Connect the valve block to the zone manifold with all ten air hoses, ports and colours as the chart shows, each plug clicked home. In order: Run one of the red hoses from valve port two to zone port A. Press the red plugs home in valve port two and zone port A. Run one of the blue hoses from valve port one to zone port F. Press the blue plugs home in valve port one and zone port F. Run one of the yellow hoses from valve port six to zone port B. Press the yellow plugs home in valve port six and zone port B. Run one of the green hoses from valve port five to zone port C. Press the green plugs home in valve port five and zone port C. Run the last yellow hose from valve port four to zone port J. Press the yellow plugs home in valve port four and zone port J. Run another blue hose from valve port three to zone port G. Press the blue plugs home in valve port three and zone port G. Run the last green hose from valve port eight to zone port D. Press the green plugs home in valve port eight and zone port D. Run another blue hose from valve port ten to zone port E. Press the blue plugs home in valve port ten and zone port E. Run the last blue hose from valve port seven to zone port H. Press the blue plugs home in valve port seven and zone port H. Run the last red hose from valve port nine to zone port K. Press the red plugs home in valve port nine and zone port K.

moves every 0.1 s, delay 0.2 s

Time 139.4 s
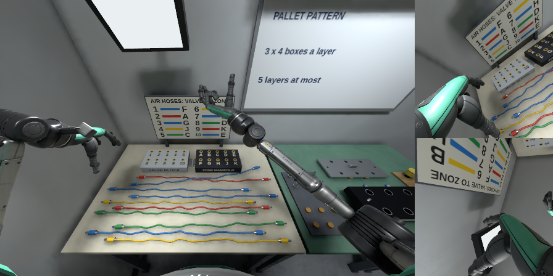C541 R517542373506434575410528532096t515488623i524605624m506606625r490540566l479539560e592586267 L419583328500600499499499400096t515512623i524395624m506394625r490460566l479461560e399588242 E500540

R542568485456512564500e503513473
R530572474458515560500e503510474
R520571464460516554500e503508475
R511564457462517547500e503506477
R505558452464518541500e503505479
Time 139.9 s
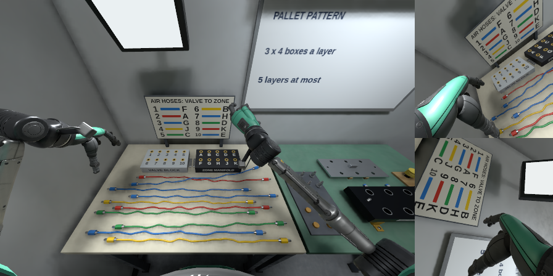C541 R542579367543540581430459558096t515488623i524605624m506606625r490540566l479539560e594592253 L419583328500600499499499400096t515512623i524395624m506394625r490460566l479461560e399588242 E500540

R500549449466518534500e503504482
R497540449469516528500e502503484
R495531452472515523500e502502486
R495524457476513518500e502501489
R495517464480511513500e501500491
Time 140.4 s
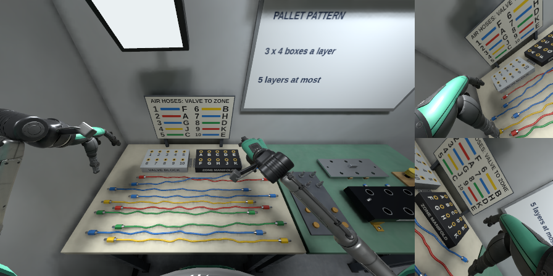C541 R542608337511596524481478596096t515488623i524605624m506606625r490540566l479539560e596593243 L419583328500600499499499400096t515512623i524395624m506394625r490460566l479461560e399588242 E500540

R496512471484508510500e501500493
R497506479489505507500e500499496
R499504488493503503500e501500498
R499501495e500500501
hold
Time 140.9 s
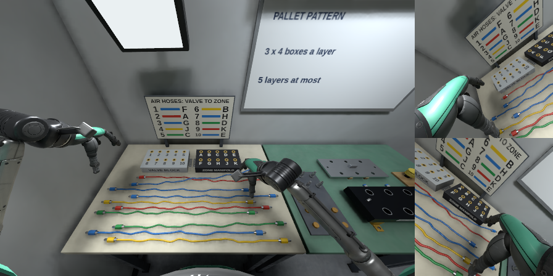C541 R539615323497600499496501600096t515488623i524605624m506606625r490540566l479539560e597594239 L419583328500600500499500400096t515512623i524395624m506394625r490460566l479461560e399588242 E500540

hold
hold
R502502500t500503501i500494501m500497500 L500506499t500497501i500506501m500503500
R505506500t500508501i500489501m500492500 L499515498t500492501i500511501m500508500
R508512499500501500500t500512501i500486501m500488500 L499527495t500488501i500514501m500512500
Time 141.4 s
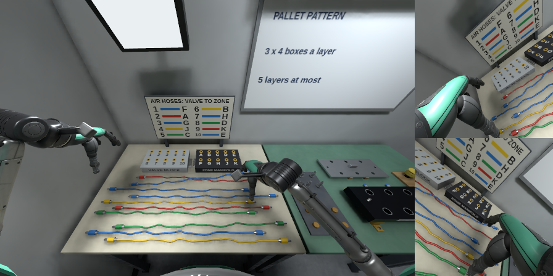C541 R540615322497600498496502600096t515488623i524604625m506606625r490540566l479539560e597593239 L419584328500600500499500400096t515512623i524396625m506394625r490460566l479461560e400588242 E500540

R511516499t500511500i500488500m500488500 L499536494t500489500i500512500m500512500
R513519499500501500500t500511500i500489500m500488500 L499543493500500499500t500489500i500511500m500512500
R514520500500501500500t500512500i500489500m500488500 L498546493t500488500i500511500m500512500
R514521500t500514500i500489500m500488500 L498547493t500486500i500511500m500512500
R514521500500501500500t500512500i500489500m500488500 L498548493499500500500t500488500i500511500m500512500
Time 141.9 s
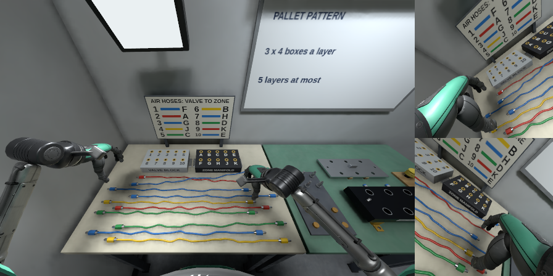C541 R545623322497600498497502600065t515505624i524584626m506588625r490540566l479539560e600592234 L418603325502600499499499400065t515495624i524416626m506413625r490460566l479461560e405593228 E500540

R514520499t500511500i500488500m500488500 L498548493t500489500i500512500m500512500
R513520499500501500500t500510500i500487500m500488500 L498547492500500499500t500490500i500513500m500512500
R513520499500501500500t500509500i500494500m500488500 L498545492t500491500i500506500m500512500
R513518500500502500500t500510500i500494500m500495500 L498541493500499499500t500490500i500506500m501505500
R510514500t500503500m500495500 L499532495t500495500m501505500
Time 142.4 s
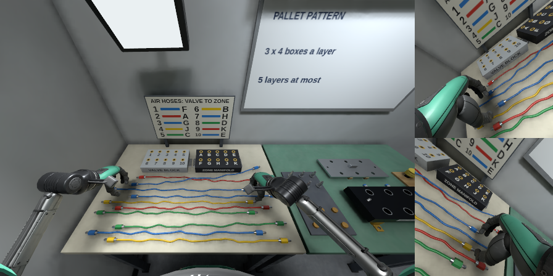C541 R552634322496600498499502600030t515523624i524566626m506569625r490540566l479539560e603590228 L417627322503600498499498400030t515477624i524434626m506431625r490460566l479461560e411595216 E500540

R506509500t500504500m500497500 L500521497t500496500m500503500
Rt500501499i500498499m500498499 L500510499i500502499m500502499
Rt500507499i499496499m500497499r500500498l500500498 Lt500494499i499504499m500503499r500500499l500500498
R500500500t500501500i500499500m500499500r500500499l500500499 L500500500t500499500i500501500m500501500r499500500l500500499
Rt500503500i500499500m500498500 Lt500496499i500502500m500502500r500500499
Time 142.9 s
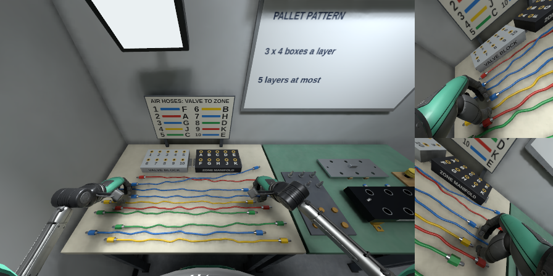C541 R555638322496600498500502600019t515529624i524562625m506564625r490540566l479539560e603589226 L417637320503600498500498400018t515470624i524438625m506437625r490460566l479461560e414596213 E500540

Rt500499501r500500501l500500501 Lt500499500r500500501l500500501
Rt500502500i500499500 Lt500498500
Rt501510497i499495498m500495498r500500499l500500499 Lt501492498i499504499m500504499r500500499l500500499
Rt500503499i500499500m501500500r500500501l501500500 Lt500501500i500499500m500500501r500499500l501500500
Rt500508498i499497499m500497499r500500499l501500499 Lt500495498i500503499m500503499r500500499l501500499
Rt501511496i499495498m500495498r500500497l501500497 Lt499503502i501498501m500499501r500500501l500500501
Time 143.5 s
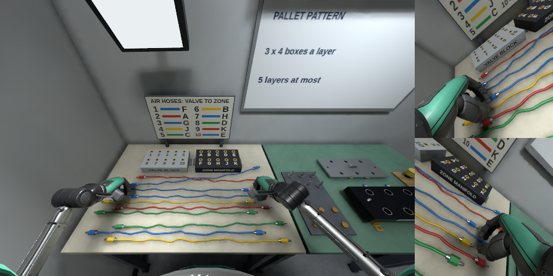C541 R555639322496600498500502600007t516537623i523558624m506559624r490540565l479539559e603589226 L417637320503600498500498400008t516464623i523441625m506440625r490460565l478461559e414596213 E500540

Rt499496502i500502501m500501501r500500501l500500501 Lt500498500i500501500m500502499r500501500l501500500
Rt500497501i501501501m500501501r500500501l500500501 Lt500494499i499503500m500503499r500500497l500500498
Rt499490503i501505502m500504502 Lt500502500i500499500m500499500r500500501l500500501
Lm500498501r500500501l500500501
R500500498 L500500499
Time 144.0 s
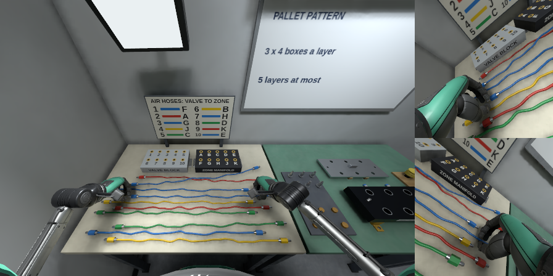C541 R555639322496600498500502600008t515536623i523559625m506559625r490540566l479539559e603589227 L417637320503600498500498400004t515461623i523443625m506442624r490460564l479461558e414596213 E500540

R501504491 L500504492
R502509485501499500500 L499509485
R502514482 L499514482
R502516483 L499517485500499500500
R501517490 L500518491
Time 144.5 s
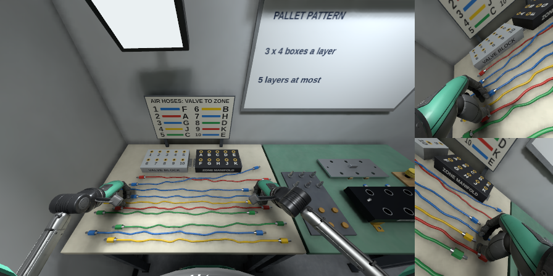C541 R556642317496600499499501600013t515533624i524561625m506561625r490540566l479539559e604588222 L417641315503600498500498400012t515467624i524440625m506440625r490460566l479461560e415594208 E500540

R500516497 L500516497
R500512501 L500512500
R500507501 L500508501
R500507499m500501501
Rt500503500i501500500m500500501
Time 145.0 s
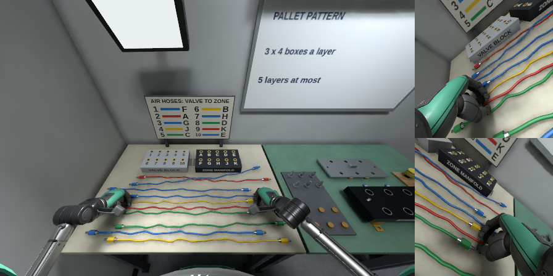C541 R556647315496600499499501600012t515532624i523559625m506560625r490540566l479539559e603588219 L417647313504600499501499400012t515467624i524440625m506440625r490460566l479461560e417595206 E500540

Rt501507498i500498499m500498499r500501498l500500498 Lt500500501
Rt501509498i500496499m500497499r500500497
Rt501508498i499497499l501500497
R501504501r500500497
R501502501t501504499r500500497l501501498 Lt500501500
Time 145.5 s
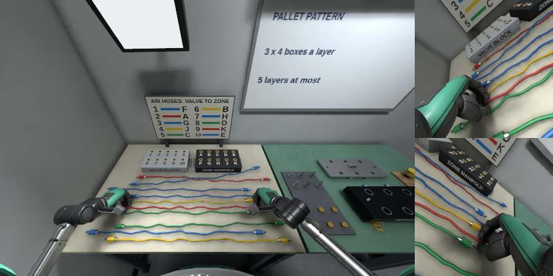C540 R556648315496600499499501600006t515536623i523557624m506557624r490540563l479539557e603588220 L417647314503600498501498400012t515466625i524440625m506440625r490460566l479461560e417595207 E500540

Rt500499501i500502501m500502501l500500498
Rr500501498l500501498
Rr500501500l500501500
R500502500t500497501i501502501r500501501l500500501
Rt500499500i501500500r500500503l500499503 Lt500497500i500502500m500502500
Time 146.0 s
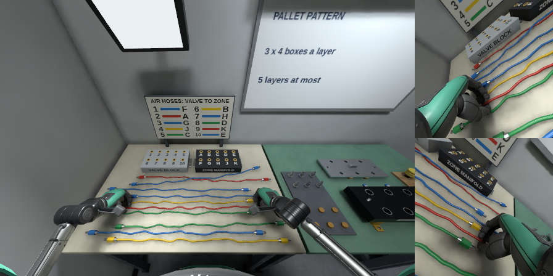C541 R556647315496600499499501600006t515537624i523558625m506558624r490541561l479540555e603588219 L417647313503600498501498400012t515467624i524440625m506440625r490460566l479461560e417595206 E500540

Rt500504499i500498500m500498500r500500502l500499502 L500502500t500495500i500504500m500505500
Rt500507498i499497499m500496499r499501498l500501499 Lt500495500i500504500
R500502500r500500497l501501498 Lt500494500i500505500m500505500
Rt501507498i500497499r500500497l501501498 Lt500494499i500505500m500505500
Rr500501497l500501498 Lt500493499i500505500m500505500
Rr500501497l500500498 Lt500491499i500506500m500506500
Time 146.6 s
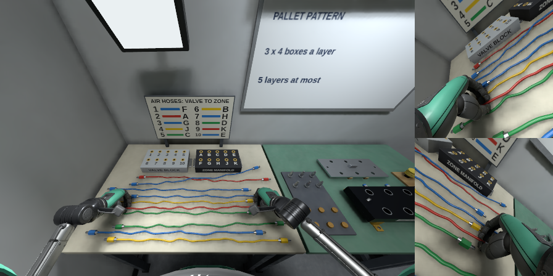C541 R556647315496600499499501600004t515538623i523557624m506557624r490541560l479540555e603588219 L417647313503600498501498400004t515464625i524444625m507445625r490460566l479461560e417595206 E500540

Rm500497499l500500498 Lt500495499i500506499m500506499
Rr500501498l500501498 Li499507498m500507499
Ri499497499 Lt500488497i498504499m499504498r500500499
Lt501483495i497505498m499506497r500500497l500500498
Lt501481494i497506497m499506496l501500497
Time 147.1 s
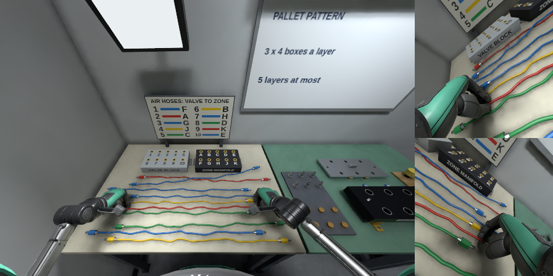C541 R556647315496600499499501600003t515538623i524556624m506556624r490543556l478542552e603588219 L417647314503600499501499400002t515466626i525449626m507449626r490460566l479461560e417595206 E500540

Li498507497r500500497
Lr500500497l501499497
Lr500500497
Lr500500497l500500498
Lr500500497l500500498
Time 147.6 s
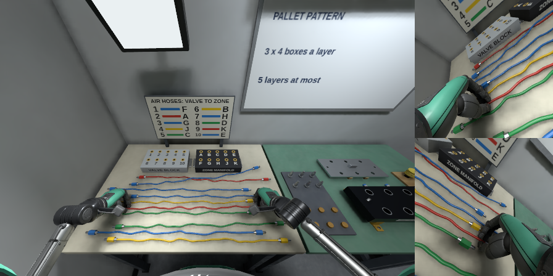C541 R556647315496600499499501600003t515538623i523557624m506556624r490543556l478542551e603588219 L417647313503600499501499400001t515464626i524447626m507448626r490460562l479460556e417595206 E500540

R500501500 L500502500l500500498
R500498500 L500498500r500499497l500499498
R499492501 L501493501l500499498
R498484505t500505498 L501485505
R498478510t500502499i500499500m500499500 L500479510r499499499l500499499
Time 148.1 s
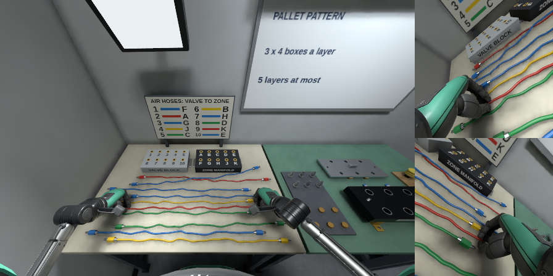C541 R556647314496600499499501600003t515538623i523557625m506556624r490543556l478542551e604588219 L417647313503600498501498400001t515464626i524447626m507448626r490460558l479460553e416594206 E500540

R497477521t500501500r500499502l501499501 L499477522l500499499
R496479533l501499502 L497477533r499498499
R495481542501500500500r500499503 L496479542501500500500
R495481545l500499502 L495481546
R495481546t500503499i500498500 L495481547501501501500e496503548
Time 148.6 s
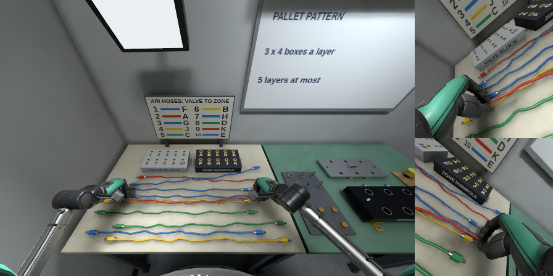C541 R554637325496600499499501600004t515537624i524557625m507556625r490542558l479541553e601591231 L416636324503600499501499400001t515464626i524447626m507448626r490458556l478458551e412596219 E500540

R496482546501501499500t500504499 L495481546
R495485546t500505498i499497499m500498499r499500499l500500499 L496484546
R495490545t500506498i499497499m500497499r499501498l500501498 L495489546502500500500
R495499543501500500500t500507498i499496499 L496499544
R496508538502500499500t501508498m499496499r500501498l500501498 L496508539502500501500
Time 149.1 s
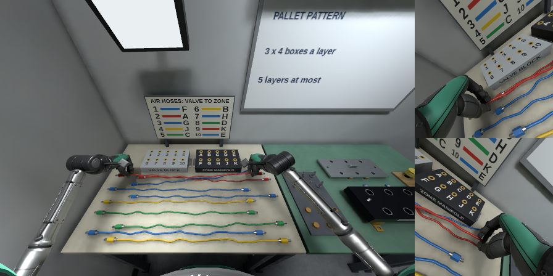C541 R552628349498600500500500600004t515538624i523556625m507556624r490542559l478540554e592593253 L414628348503600499499499400001t515464626i524447626m507448626r490458556l478458551e411596244 E500540

R497515528r500501498 L498514528
R498517517t501509497i500496498 L499517516
R499515507m500496498 L500516507
R500511501i499495498 L500511501
R500506498t500507498i499496499 L500505499
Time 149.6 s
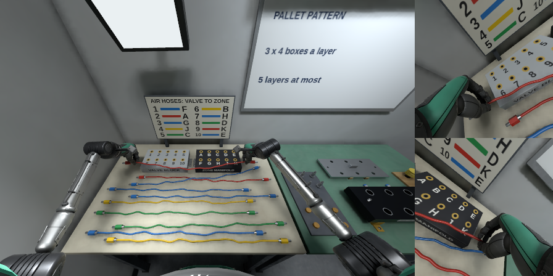C541 R550633364499600501500499600003t515538624i524556625m506556625r490543556l478542551e586593262 L413633363502600501499501400001t515464626i524447626m507448626r490458556l478458551e414594255 E500540

Rt500504499i499497500m500498499 L500502499
Rt500503499i500498499r500499502l501499501
Ri500498499r500499503l501499502
R501500500t500504499
Rl500500502
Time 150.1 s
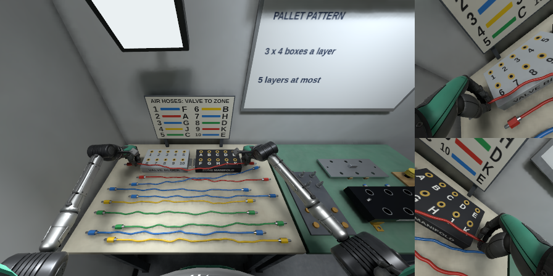C541 R550636364498600502500498600003t515537624i524555625m506556625r490542557l478541552e585593261 L413635364502600501499501400001t515464626i524447626m507448626r490458556l478458551e414594255 E500540

R500500500m500499500r500500501 Lt501483495m498506497r500499500
Rt500499500i500502500m500503500r500500502l500500502 Lt500491497i499502499m499500498r500501502l500501501
Rt500492500i500509500m500509500r500499504l501499504 Lt500504499i500491500m499490500r500502506l501502505
Rt500488500i500513500m500512500r500500504l500500503 L500500500t500511499i500484500m500484499r501503507l500501505
Rt500489500m500510500r500500502l500500502 Lt500513498i500483500m500485499r500501507l500501504
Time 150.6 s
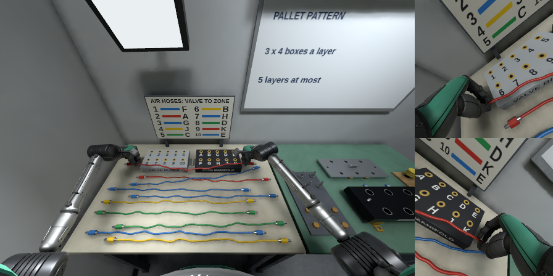C541 R550636364499600502500498600005t515537624i524557625m507557625r490542560l478541555e585593261 L413635364502600501499501400002t515464626i524447626m506446626r490458557l478459552e414594255 E500540

Rr500500502l500500502 Lt500510499i499490499
Lm500497500r500500502l500500502
Lr500500502
Rr500499501l501499501 Ll501500502
hold
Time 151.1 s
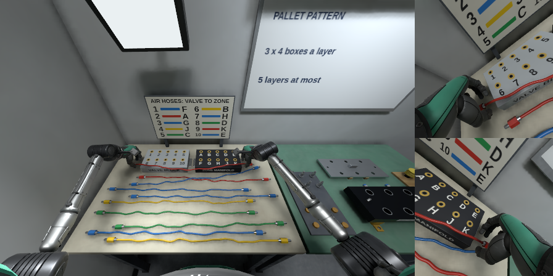C541 R550636364499600502500498600029t515525624i524569625m507569625r490541564l478540559e585593261 L413635364502600501499501400030t515476624i523430625m506430625r490460565l478460557e414594255 E500540

Rr500499501 Lt500499500
R500497500 L500497500l500501501
R500495500500500498500 L500495500500500502500
R501495500500500494500 L499495500500500506500
R502498500500500490500 L499497500500501510500
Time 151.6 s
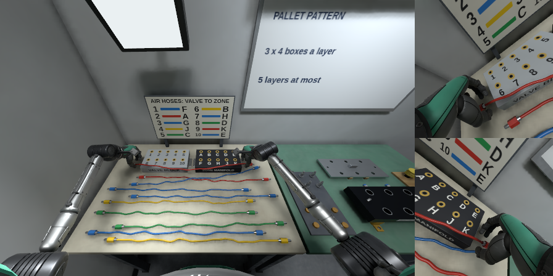C541 R550635364499600502500498600029t515525624i524569625m507569625r490540566l479539560e585593262 L413635364502600501499501400030t515476624i523430625m506430625r490460566l479461559e414594255 E500540

R501500500500499486500 L498500500500501513500
R502501501500499483500 L498502501500501516500
R502502501500499482500 L498503501501501517500
R502503501500499482500 L498503501501502517500
R502503500500498482500 L498503500500502516500
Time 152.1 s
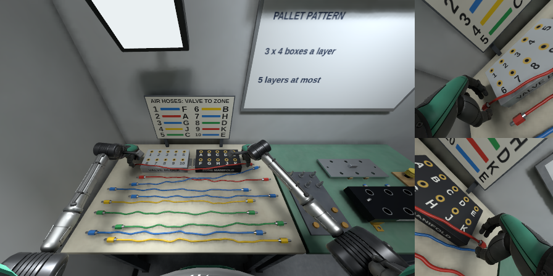C541 R552635365521598502499498600029t515525624i524569625m507569625r490540566l479539560e583592265 L411634364480598502498501400030t515475624i523430625m506430625r490460566l478461559e414594255 E500540

R502503500500498483500 L498503500500501517500
R502502500500499483500 L497503500500501517500
R502503500500499482500 L497504500500501517500
R502503501500499482500 L497504500500501517500
R502503500500499483500e493497509 L498504500500501516500
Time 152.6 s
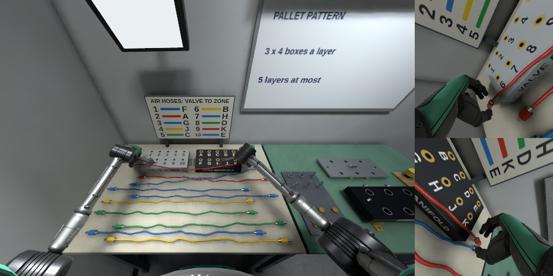C541 R554636365553585503496499600029t515525624i524569625m507569625r490540566l479539560e579592269 L408636364449586503495501400030t515475624i523430625m506430625r490460566l478461559e416595255 E500540

R502503500500499486500 L498503501500501513500
R502502500500499490500 L498502501500501509500
hold
L500500499501500502500
hold
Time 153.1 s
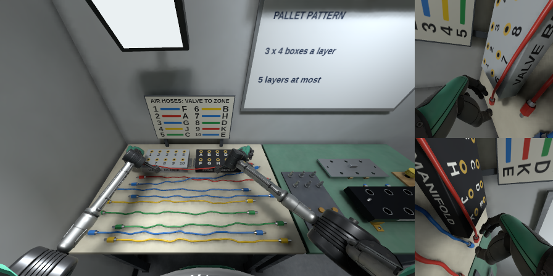C541 R556637365570571504494500600029t515525624i524569625m507569625r490540566l479539560e576590272 L406637365433574504493500400030t515475624i523430625m506430625r490460566l478461559e417595256 E500540

L501500500500500500500
R500501500501500500500 L500500501
R500505501503498499500 L501505501500501502500
R499509502504497498500 L502509501500502504500
R499510502505497498500 L502511501500502504500
